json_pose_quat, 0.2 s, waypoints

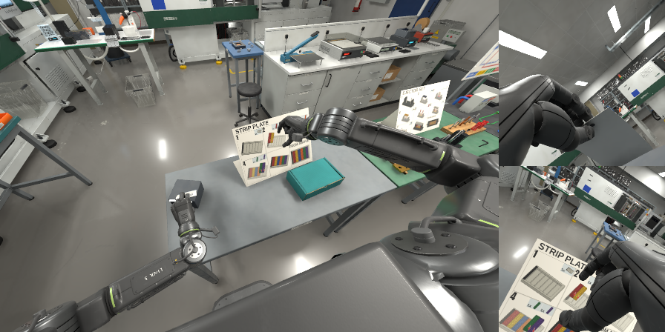R 501 -273 358, 29 22 -93, 96 -6 28, 28, tips 13 11 105, 13 67 105, 5 36 63, -8 34 55, -18 32 50. L 492 95 177, 86 7 -50, -50 -4 -87, 0, tips 12 -34 103, 20 -43 105, 5 -44 104, -8 -36 47, -18 -35 43. Base. Head -19 50. Camera 126 -26 729, 61 -21 -77, -33 -95 0
{"right": {"position": [0.501, -0.273, 0.358], "rotation": [0.023, 0.706, 0.684, 0.182], "gripper": 0.028, "thumb": [0.013, 0.011, 0.105], "index": [0.013, 0.067, 0.105], "middle": [0.005, 0.036, 0.063], "ring": [-0.008, 0.034, 0.055], "little": [-0.018, 0.032, 0.050]}, "left": {"position": [0.492, 0.095, 0.177], "rotation": [0.369, -0.638, 0.585, -0.339], "gripper": 0.000, "thumb": [0.012, -0.034, 0.103], "index": [0.020, -0.043, 0.105], "middle": [0.005, -0.044, 0.104], "ring": [-0.008, -0.036, 0.047], "little": [-0.018, -0.035, 0.043]}, "base": [0.000, 0.000, 0.000], "head": [-0.332, 0.874]}

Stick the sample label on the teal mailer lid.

{"right": {"position": [0.501, -0.271, 0.358], "rotation": [0.023, 0.706, 0.683, 0.185], "gripper": 0.027, "ring": [-0.008, 0.033, 0.055]}, "left": {"position": [0.492, 0.097, 0.176], "rotation": [0.369, -0.636, 0.586, -0.341], "thumb": [0.012, -0.039, 0.102], "index": [0.019, -0.041, 0.103], "middle": [0.005, -0.042, 0.103], "ring": [-0.008, -0.035, 0.048]}, "base": [0.000, -0.017, 0.002], "head": [-0.318, 0.874]}
